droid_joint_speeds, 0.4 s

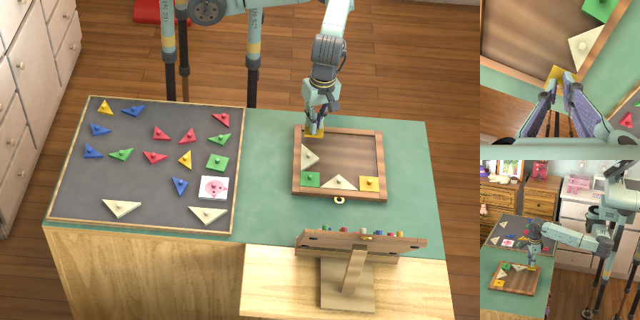R joints -100 100 80 107 77 96 -34, 560 333 814, 0 0 -100, 42 -91 0, 11. Torso joints 522. Base. Camera 1782 208 2022, -66 -4 -75, -9 100 3

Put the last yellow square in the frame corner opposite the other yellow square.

[0.00, -0.01, 0.02, 0.01, 0.02, -0.02, 0.00, 1.00, 0.000, 0.000, 0.000, 0.000]
